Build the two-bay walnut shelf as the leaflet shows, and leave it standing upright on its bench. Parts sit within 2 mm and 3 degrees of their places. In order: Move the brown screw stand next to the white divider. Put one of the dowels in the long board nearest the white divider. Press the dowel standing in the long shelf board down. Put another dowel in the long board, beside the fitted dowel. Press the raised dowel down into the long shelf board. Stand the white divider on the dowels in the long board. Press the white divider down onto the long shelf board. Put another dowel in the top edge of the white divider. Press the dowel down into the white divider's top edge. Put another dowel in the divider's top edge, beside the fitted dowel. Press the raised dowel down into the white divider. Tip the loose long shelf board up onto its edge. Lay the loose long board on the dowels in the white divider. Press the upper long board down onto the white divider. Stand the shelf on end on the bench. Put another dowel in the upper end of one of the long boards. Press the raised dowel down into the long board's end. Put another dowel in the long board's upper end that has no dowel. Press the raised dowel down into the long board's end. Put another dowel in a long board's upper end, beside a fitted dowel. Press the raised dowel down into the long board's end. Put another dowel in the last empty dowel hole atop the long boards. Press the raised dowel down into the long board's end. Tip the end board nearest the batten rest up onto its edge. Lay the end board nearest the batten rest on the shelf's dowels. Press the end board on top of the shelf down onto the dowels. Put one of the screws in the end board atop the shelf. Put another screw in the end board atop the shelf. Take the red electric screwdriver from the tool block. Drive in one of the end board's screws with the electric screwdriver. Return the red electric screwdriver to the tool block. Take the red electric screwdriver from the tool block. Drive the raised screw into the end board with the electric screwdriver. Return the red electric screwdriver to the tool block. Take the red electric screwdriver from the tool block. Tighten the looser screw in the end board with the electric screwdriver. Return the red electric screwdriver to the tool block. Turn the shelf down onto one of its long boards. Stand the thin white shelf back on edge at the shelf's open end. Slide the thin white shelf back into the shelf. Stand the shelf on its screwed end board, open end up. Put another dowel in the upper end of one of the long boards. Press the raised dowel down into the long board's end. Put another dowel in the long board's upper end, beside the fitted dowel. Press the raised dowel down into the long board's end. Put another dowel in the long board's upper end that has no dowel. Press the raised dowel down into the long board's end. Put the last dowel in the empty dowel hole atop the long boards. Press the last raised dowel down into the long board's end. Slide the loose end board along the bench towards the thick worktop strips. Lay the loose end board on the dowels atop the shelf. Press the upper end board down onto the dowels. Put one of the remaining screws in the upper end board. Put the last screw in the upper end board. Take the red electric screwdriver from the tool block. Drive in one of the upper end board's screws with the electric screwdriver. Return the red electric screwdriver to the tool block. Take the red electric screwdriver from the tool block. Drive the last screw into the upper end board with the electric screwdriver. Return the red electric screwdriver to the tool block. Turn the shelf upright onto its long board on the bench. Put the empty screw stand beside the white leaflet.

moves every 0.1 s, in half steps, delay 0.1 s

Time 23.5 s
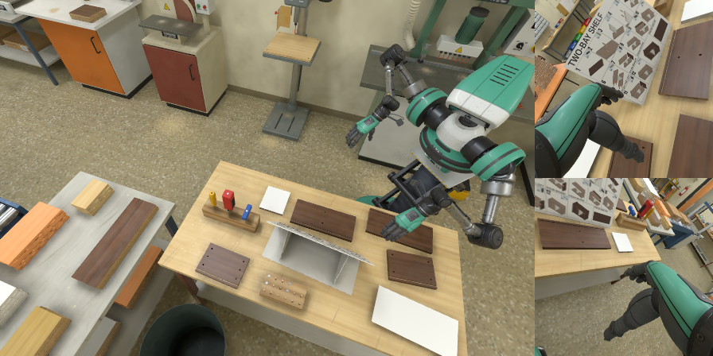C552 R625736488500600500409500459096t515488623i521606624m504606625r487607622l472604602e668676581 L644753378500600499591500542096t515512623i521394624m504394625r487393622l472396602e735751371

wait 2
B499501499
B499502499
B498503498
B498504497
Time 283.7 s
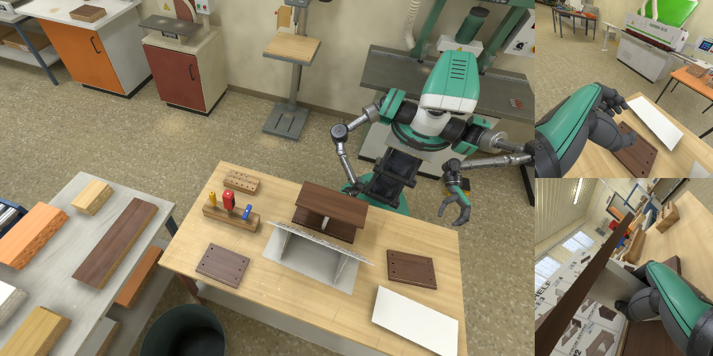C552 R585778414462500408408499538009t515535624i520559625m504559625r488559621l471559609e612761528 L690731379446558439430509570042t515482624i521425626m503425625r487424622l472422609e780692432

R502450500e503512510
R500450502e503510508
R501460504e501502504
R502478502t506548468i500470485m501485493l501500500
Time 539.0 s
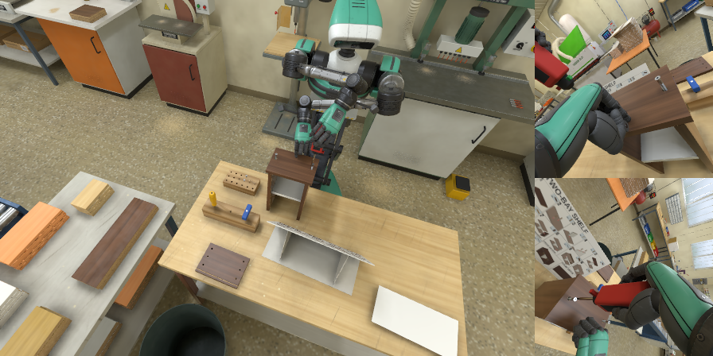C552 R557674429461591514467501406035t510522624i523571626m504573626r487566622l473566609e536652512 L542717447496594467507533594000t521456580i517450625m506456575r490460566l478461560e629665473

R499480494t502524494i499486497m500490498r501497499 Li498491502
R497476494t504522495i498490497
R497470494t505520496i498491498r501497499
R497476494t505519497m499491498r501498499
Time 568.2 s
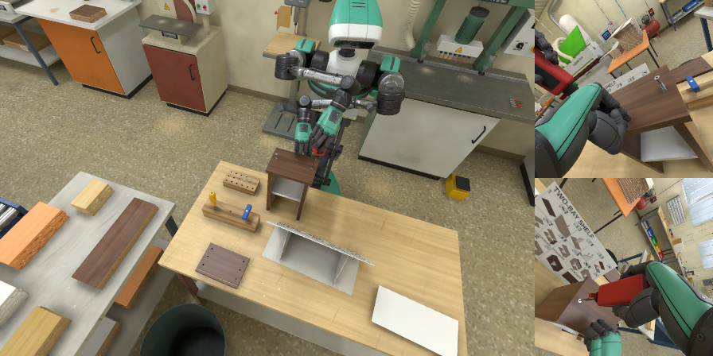C552 R558680430469595509468498405031t517527623i527577626m501569625r488561621l473566609e527655513 L542717447496594467507533594000t521456580i517449625m506456575r490460566l478461560e629665473

hold
hold
hold
hold
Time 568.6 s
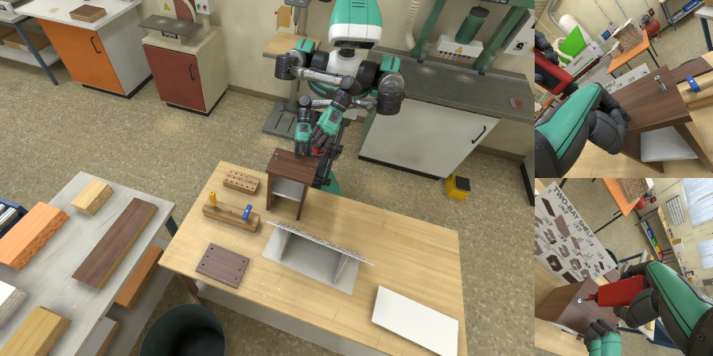C552 R558680430469595508468498405032t516527623i527577626m503570625r488561621l473566609e527655513 L542717447496594467507533594000t521456580i517449625m506456575r490460566l478461560e629665473

hold
Ri493458484m503482493
hold
R493518491
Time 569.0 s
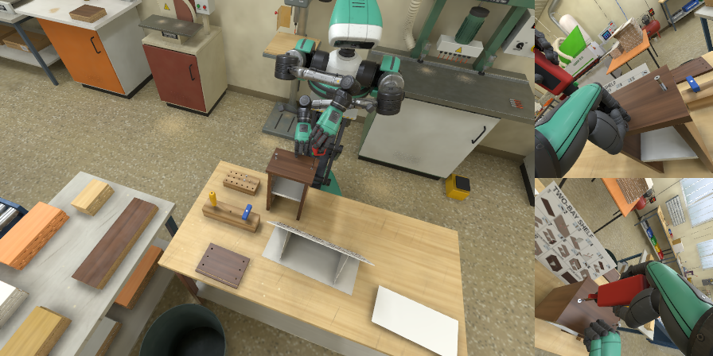C552 R558680430469595508468498405032t515527623i527577626m503570625r488561621l473566609e527655513 L542717447496594467507533594000t521456580i517449625m506456575r490460566l478461560e629665473

hold
hold
hold
hold
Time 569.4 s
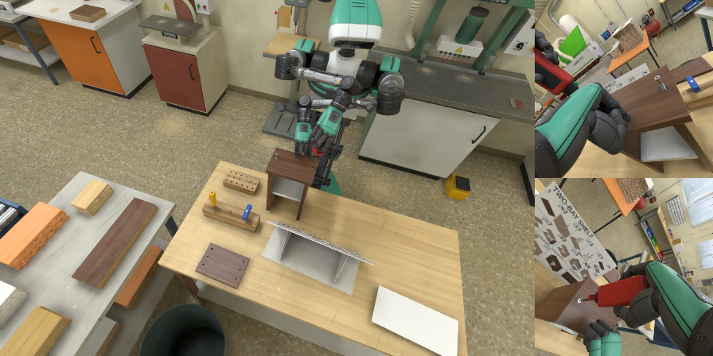C552 R558680430469595508469498405032t514527623i527576626m503571625r488561621l473566609e527655513 L542717447496594467507533594000t521456580i517449625m506456575r490460566l478461560e629665473

hold
hold
hold
hold
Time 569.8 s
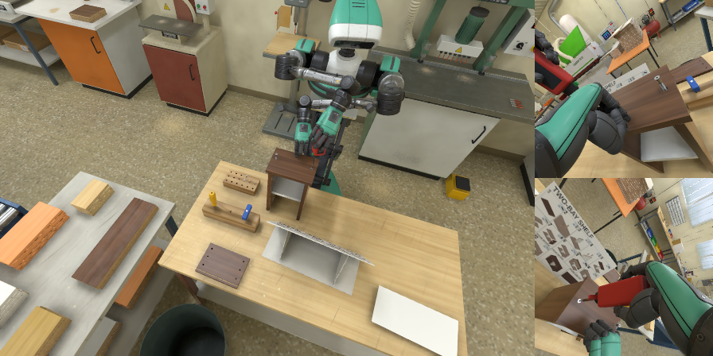C552 R558680430469595508469498405032t513527623i527576626m503571625r488561621l473566609e527655513 L542717447496594467507533594000t521456580i517449625m506456575r490460566l478461560e629665473

hold
hold
hold
hold
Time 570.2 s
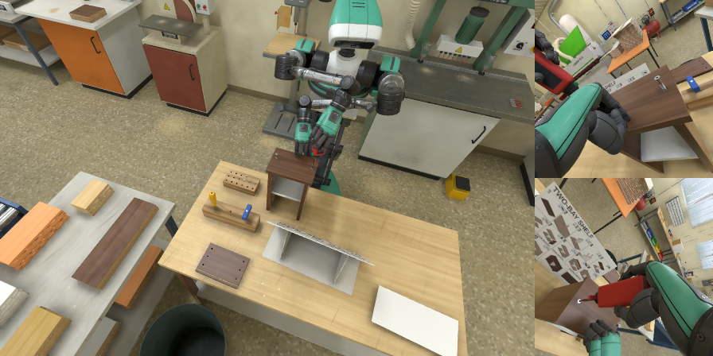C552 R558680430469595508469498405032t513527623i527576626m503571625r488561621l473566609e527655513 L542717447496594467507533594000t521456580i517449625m506456575r490460566l478461560e629665473

hold
hold
hold
hold
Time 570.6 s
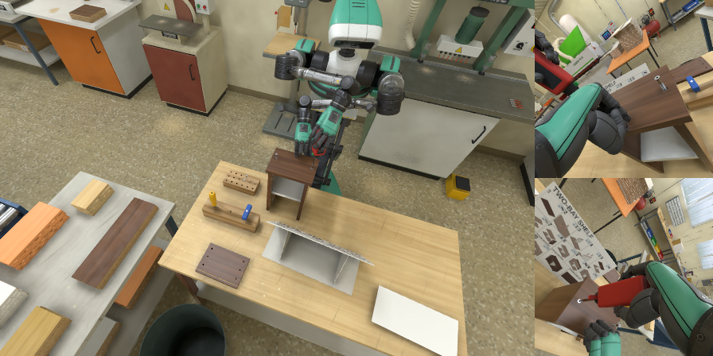C552 R558680430469595508468498405032t514527623i527576626m503571625r488561621l473566609e527655513 L542717447496594467507533594000t521456580i517449625m506456575r490460566l478461560e629665473

hold
hold
hold
R493516493
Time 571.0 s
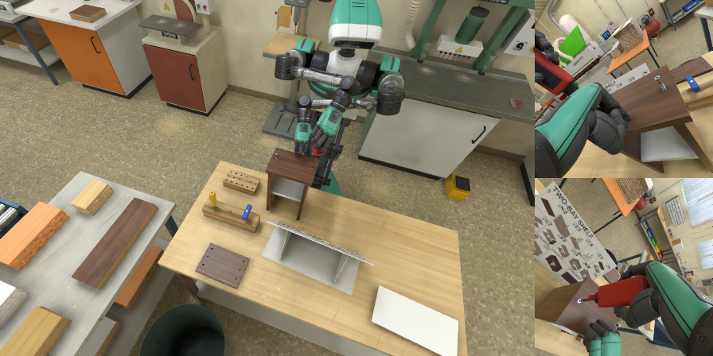C552 R558680430469595508468498405032t514527623i527576626m503571625r488561621l473566609e527655513 L542717447496594467507533594000t521456580i517449625m506456575r490460566l478461560e629665473

hold
hold
hold
hold
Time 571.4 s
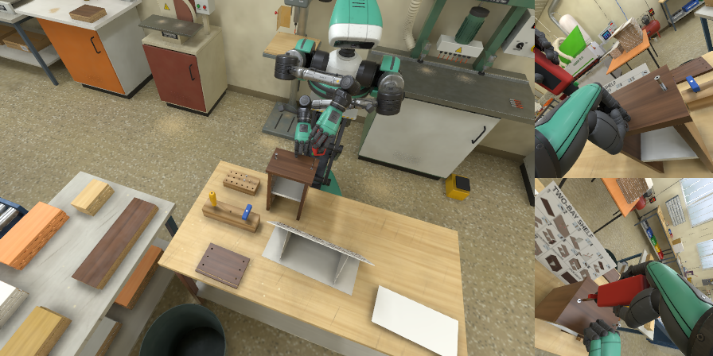C552 R557680430469595508468498405032t516526623i527577626m503570625r488561621l473566609e527655513 L542717447496594467507533594000t521456580i517449625m506456575r490460566l478461560e629665473

R495518491
hold
hold
hold
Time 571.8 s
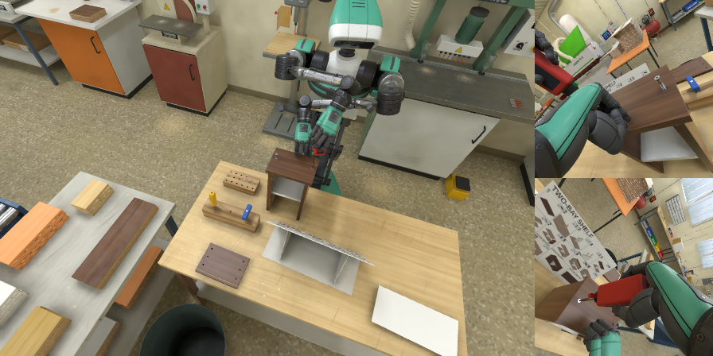C552 R558680430469595509468498405032t516526623i527577626m503570625r488561621l473566609e527655513 L542717447496594467507533594000t521456580i517449625m506456575r490460566l478461560e629665473

hold
hold
hold
hold
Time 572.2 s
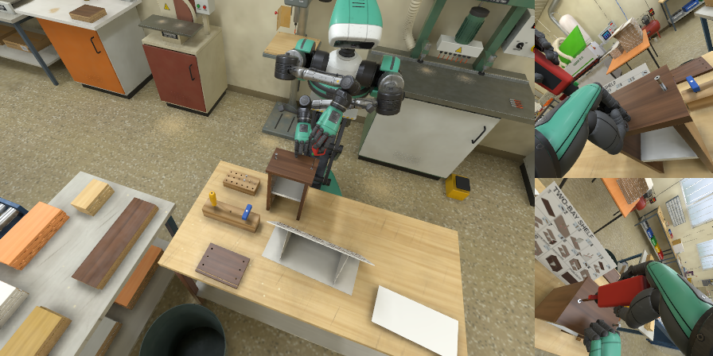C552 R558680430469595508468498405032t515526623i527576626m503570625r488561621l473566609e527655513 L542717447496594467507533594000t521456580i517449625m506456575r490460566l478461560e629665473

hold
hold
hold
hold
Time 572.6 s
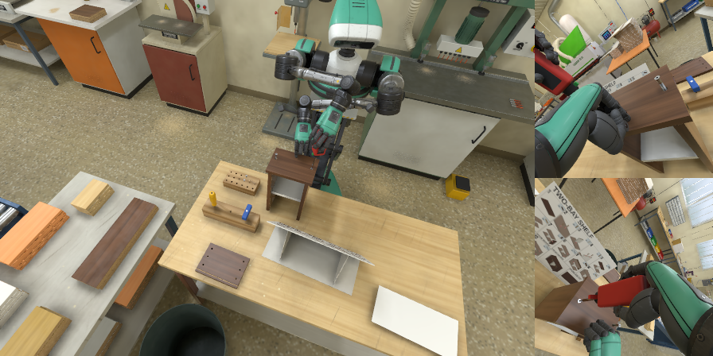C552 R558680430469595508468498405032t515526623i527577626m503570625r488561621l473566609e527655513 L542717447496594467507533594000t521456580i517449625m506456575r490460566l478461560e629665473

hold
hold
hold
hold
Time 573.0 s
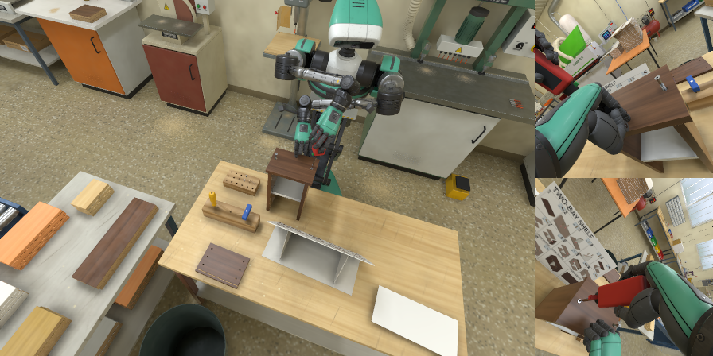C552 R558680430469595508469498405032t514527623i527576626m503570625r488561621l473566609e527655513 L542717447496594467507533594000t521456580i517449625m506456575r490460566l478461560e629665473

R495514493504500501500t514542479i493463487m503484494
R495512493504494501500t514535485i493467490m503486495
R495508491502490500500t513528489i493471492m503489496r500501500
R497506494502490500500t513522493i494476494m502491497
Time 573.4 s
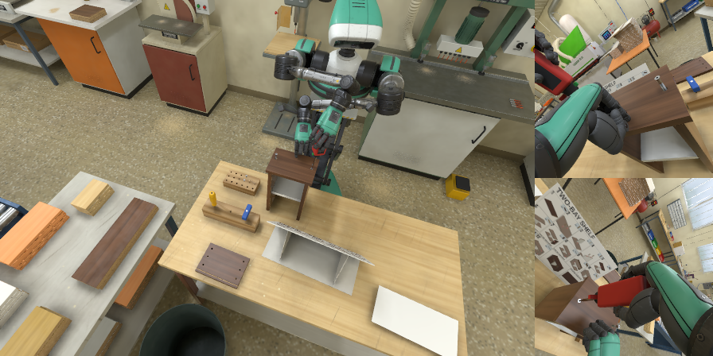C552 R558680430468594507474498404033t514525624i525577626m503570625r488561621l473566609e525655513 L542717447496594467507533594000t521456580i517450625m506456575r490460566l478461560e629665473

R497502494502494500500t511519495i494478496m502493498
R497496494t511518495i494479496m502494498
R497490494t514518496i494481497m502495499
R497482496t515518496m501495499 Li499493501
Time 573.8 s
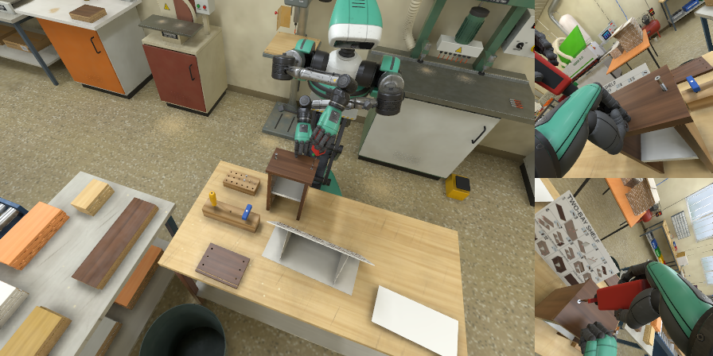C552 R558680430468595505480499402037t509522624i525577626m504570625r488561621l473566609e524655514 L542717447496594467507533594000t521456580i517451625m506456575r490460566l478461560e629665473

R496470497500506500500t515518496i495481496m500496499
R498458498t514518496i495481496
R504462501t504517496i497481496m499494498 Li499493501
Rt494516496m500498499e514486502
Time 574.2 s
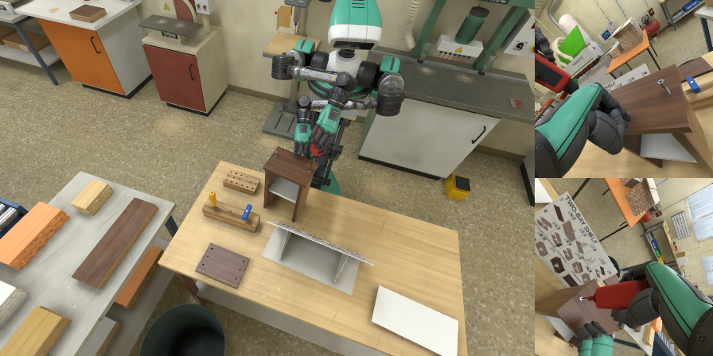C552 R557674429468595505479498402037t522521624i521578626m504568625r488561621l473566609e526653514 L541717446496594467507533594000t521456580i516447626m506456575r490460566l478461560e629665473

Rt491516496i500483497
Li500498500
Rt499516497
Rt501516497 Li500499500
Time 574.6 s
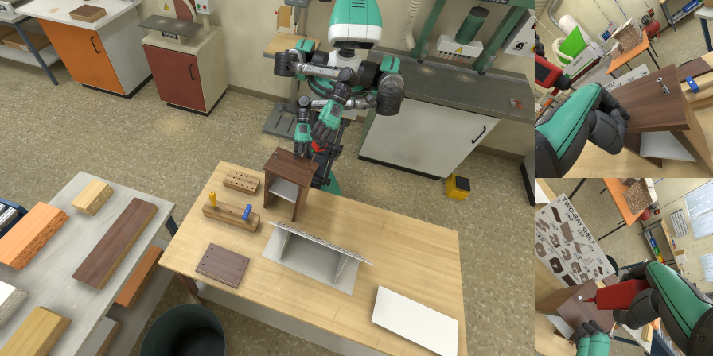C552 R557673430468595506478498402037t512521624i522578626m504569625r488561621l473566609e527652514 L541717446496594467507533594000t521456580i516445626m506456575r490460566l478461560e629665473

R500500498 Li500500499
R502500498
Li499501499
hold
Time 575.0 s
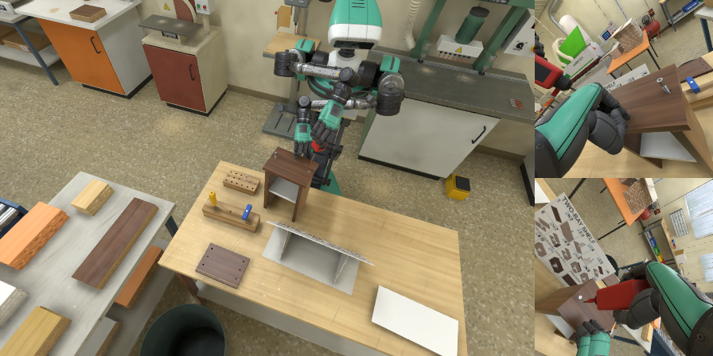C552 R558674430468595506478499402038t512521624i522578626m504569625r488561621l473566609e527652514 L541717446496594467507533594000t521456580i516446626m506456575r490460566l478461560e629665473

Li500502499
Li500503499
R501486496
R499462496
R479454503500502498500 Li500503498
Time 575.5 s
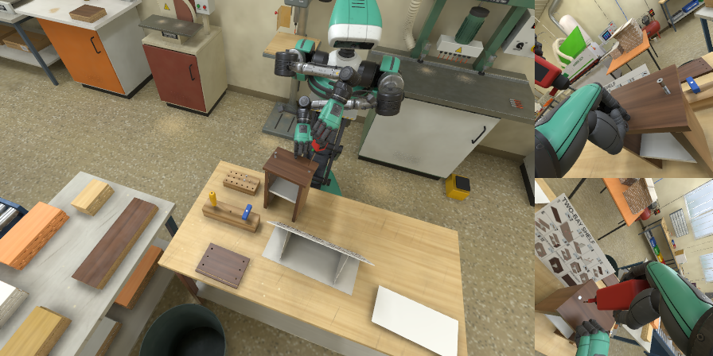C552 R558670430468595506478499402038t512521624i522578626m504569625r488561621l473566609e528651514 L541717446496594467507533594000t521456580i516447626m506456575r490460566l478461560e629665473

R446464515501504496500
R412478525501508492500 Li500504498
R395488530499510490500e420502538
R391494532499510490500e420506544
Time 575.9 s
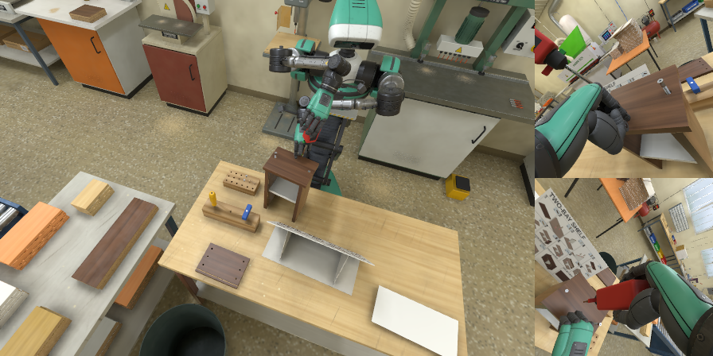C552 R542665435473596507473500404038t512521624i522578626m504569625r488561621l473566609e516650520 L541717446495594467507534594000t521456580i517448626m506456575r490460566l478461560e629665473

R393494532501510490500e427508545
R406494528501508490500
R427494521501506494500 Li501504498
R454498512501504496500
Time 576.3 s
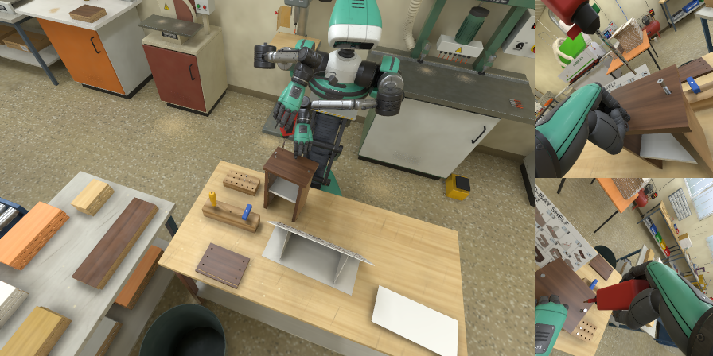C552 R522664442480598508468501405038t512521624i522578626m504569625r488561621l473566609e503652528 L541717446496594467507534594000t521456580i517448626m506456575r490460566l478461560e629665473

R481498504
Li500505498
hold
hold
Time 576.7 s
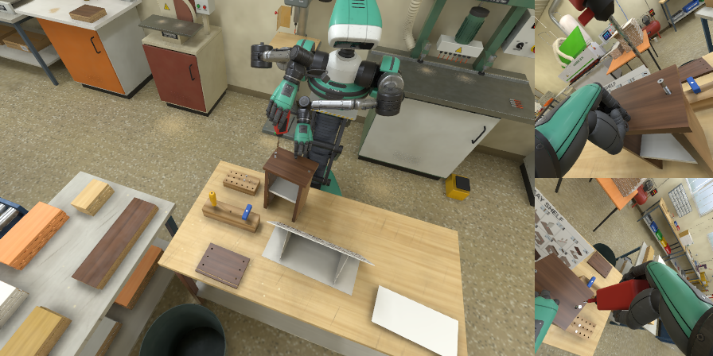C552 R520664442480598508467502406038t512521624i522578626m504569625r488561621l473566609e502653529 L541717446495594467507534594000t521456580i517449625m506456575r490460566l478461560e629665473

hold
hold
R500496500
hold
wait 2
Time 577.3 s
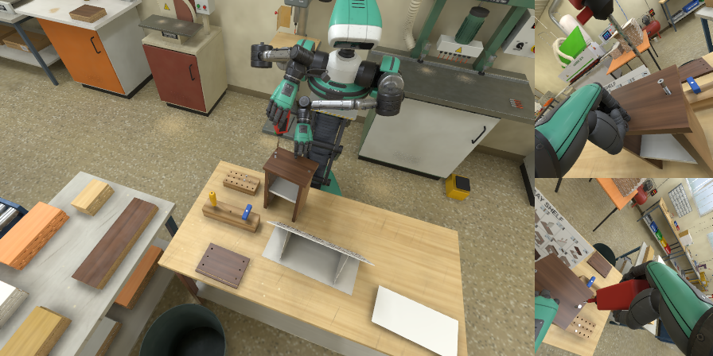C552 R520664443480598508467501406038t512521624i522578626m504569625r488561621l473566609e502653529 L541717446496594467507534594000t521456580i517449625m506456575r490460566l478461560e629665473

R500486498 L506514501
R501472496 L506498501
R500468498 L504478501
R502472500 L502458500i500501499
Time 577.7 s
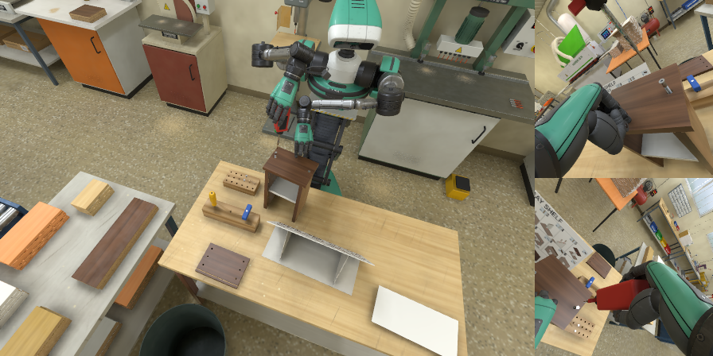C552 R520660442481598509467502406038t512521624i522578626m504569625r488561621l473566609e504651529 L542715446497595469507531595000t521456580i518454624m506456575r490460566l478461560e629664473

R502482502 L500448502
R501490504 L499454504
L500472502
hold
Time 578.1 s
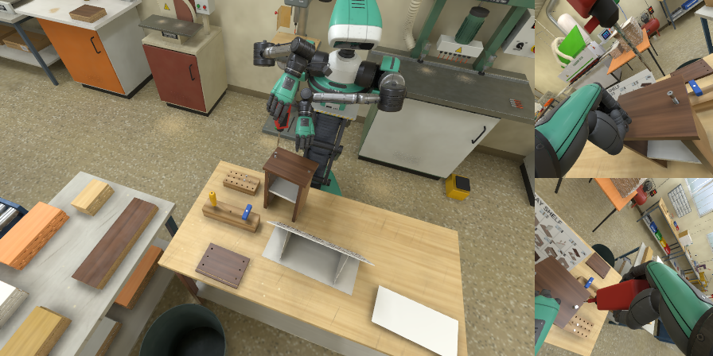C552 R520657443480598509467502406038t512521624i522578626m504569625r488561621l473566609e504650529 L542706446497595469507531595000t521456580i518455623m506456575r490460566l478461560e630660474

hold
hold
hold
hold
Rt502516497i499484497m500498500
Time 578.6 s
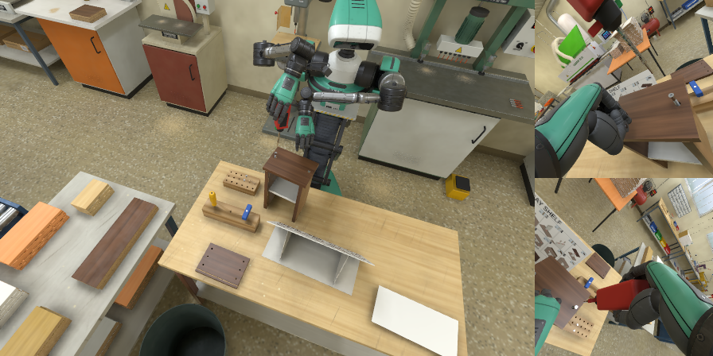C552 R520657442480598509467502406038t512521624i522578626m504569625r488561621l473566609e504650529 L542706446497595469507531595000t521456580i518455623m506456575r490460566l478461560e630660474

R501498504
hold
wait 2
B503500500
B510501500
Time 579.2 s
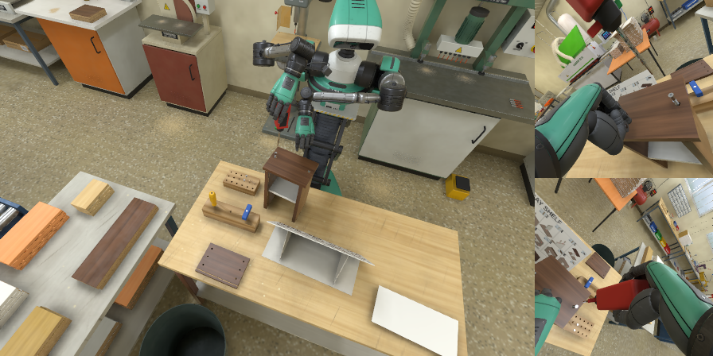C552 R520657443480598509467502406037t513521624i523578626m504569625r488561621l473566609e504650529 L542706446497595469507531595000t521456580i518455623m506456575r490460566l478461560e630660474

R500498498 B518502500
L499504492 B525502501
B530503501
B533503501
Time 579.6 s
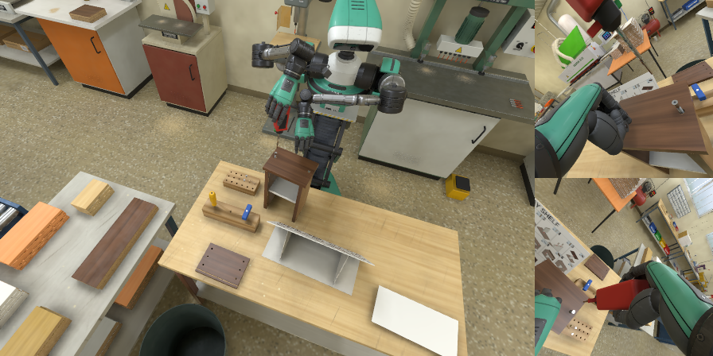C552 R518657435480598508467501406037t513521624i523578626m504569625r488561621l473566609e502650519 L540706438497595469507531595000t521456580i518455623m506456575r490460566l478461560e628660464

B534503501
B531502501
B526502500
B519502500
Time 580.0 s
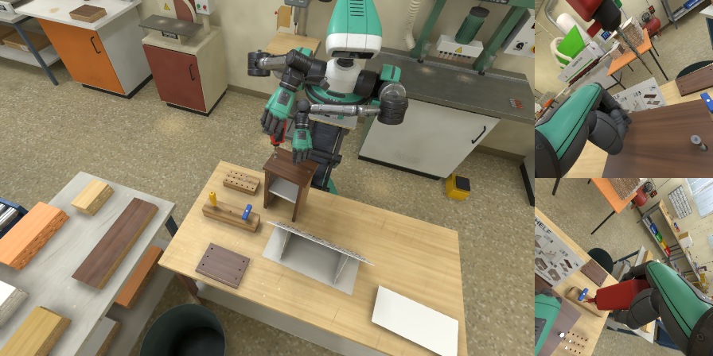C552 R515658420480598509467502406037t513521624i523578626m504569625r488561621l473566609e498650506 L537707424497595469507531595000t521456580i518455623m506456575r490460566l478461560e624660452

B512502500
hold
hold
hold
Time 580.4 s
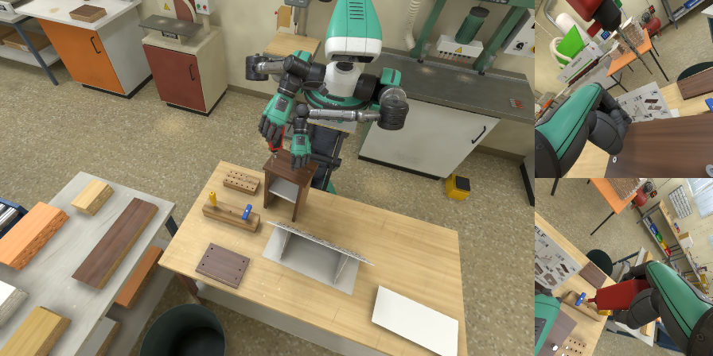C552 R514658416480598509467502406037t513521624i523578626m504569625r488561621l473566609e498650503 L536707419497595469507531595000t521456580i518455623m506456575r490460566l478461560e624660449

hold
hold
hold
hold
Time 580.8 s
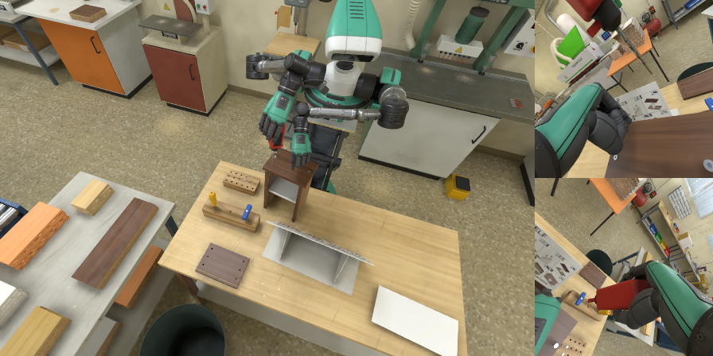C552 R514657417480598509467502406037t513521624i523578626m504569625r488561621l473566609e498650503 L536707420497595469507531595000t521456580i518455623m506456575r490460566l478461560e624660449

hold
hold
R488514502502492498500
R474536499506482497500
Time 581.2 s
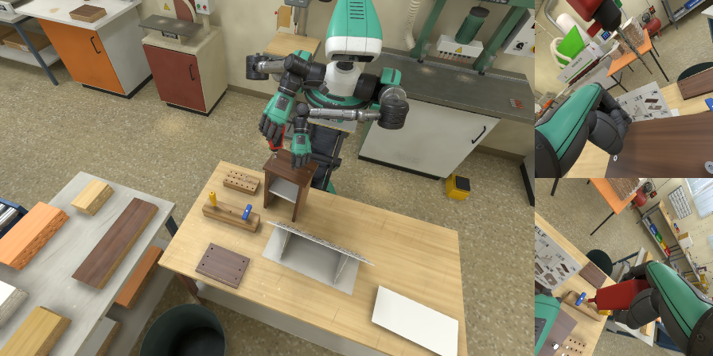C552 R514658417480598508468502405037t513521624i523578626m504569625r488561621l473566609e497651503 L536706420497595469507531595000t521456580i518455623m506456575r490460566l478461560e624660449

R458558496511474495500
R450568495511470493500
R450568497511466491500
R454562500509464493500
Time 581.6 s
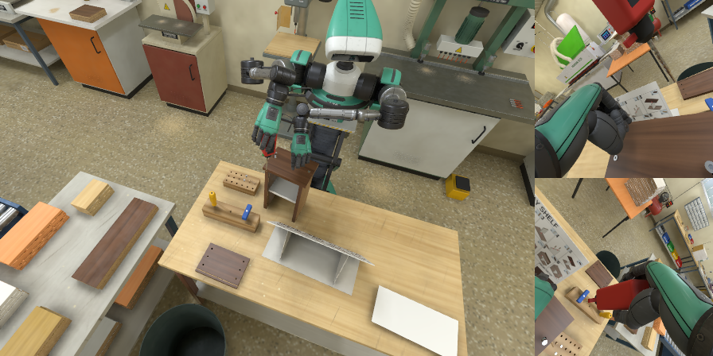C552 R505671416482598512487510401037t513521624i523578626m504569625r488561621l473566609e490660506 L536707420497595469507531595000t521456580i518455623m506456575r490460566l478461560e624660449

R456564500505466493500
R452570500503466492500e471540520
R446578499501466494500e470542528
R440584498497468496500
